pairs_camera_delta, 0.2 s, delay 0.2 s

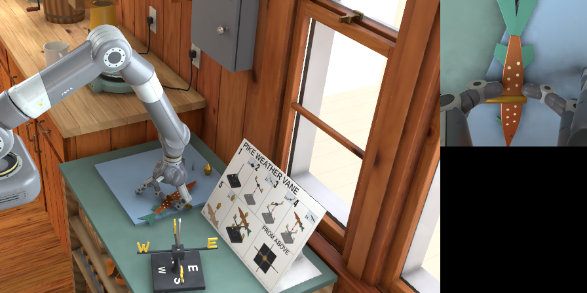R -177 191 1933, -11 82 56, -82 -40 42, 27, tips 0 -28 158, 30 111 168, 0 23 160, -30 112 168. Base. Camera 1979, 7 -84 -54

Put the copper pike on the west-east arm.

position x=+0 y=-3 z=-2 grip=-15 thumb thumb_x=+0 thumb_y=+6 thumb_z=-2 index index_x=+0 index_y=-10 index_z=+6 middle middle_x=+0 middle_y=-10 middle_z=-4 ring ring_x=+0 ring_y=-11 ring_z=+6 | base forward=+0 left=+0 turn_left=+0.0
